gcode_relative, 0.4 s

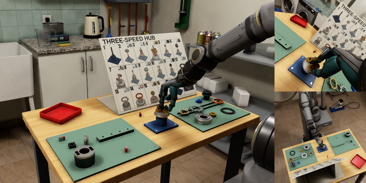R 483 -75 67, 0 16 -99, 100 0 0, 15, tips 13 20 105, 13 59 105, 6 36 61. Base. Camera -116 465 422, 77 -54 -36, -56 -83 3

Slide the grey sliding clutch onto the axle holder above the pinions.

G91 G1 X1.0 Y-1.7 Z64.5 A1.6 B0.1 C-1.0 S15.5
